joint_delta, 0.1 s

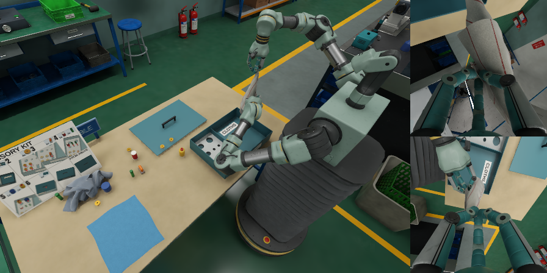R joints 119 12 -96 78 -102 118 -139, 501 -24 459, 0 0 -100, 97 -26 0, 0, tips 0 -8 148, 2 4 145, -7 3 148. L joints 43 33 -54 131 -154 65 91, 453 -36 277, 43 -80 -42, 88 47 0, 7, tips 0 10 147, 11 -6 147, -11 -6 147. Torso joints 455. Base. Camera -1 855 1062, 43 -47 -77, -69 -72 5

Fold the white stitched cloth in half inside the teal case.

R500500500500500500499546t500533476i469480469m538479463 L502501502492509494494493t500494499i494503499m506503499 B500500500
